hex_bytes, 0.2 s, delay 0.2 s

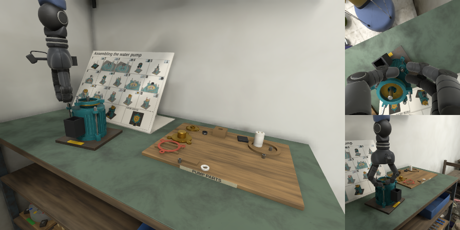R -372 155 600, 0 100 0, -59 0 81, 14, tips 0 -19 158, 15 17 160, -15 17 160. Base. Camera 303, 1 30 95, 100 -4 0

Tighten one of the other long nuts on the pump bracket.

8017F88487FE7FD7E7E96800800800800800800800800800800800800
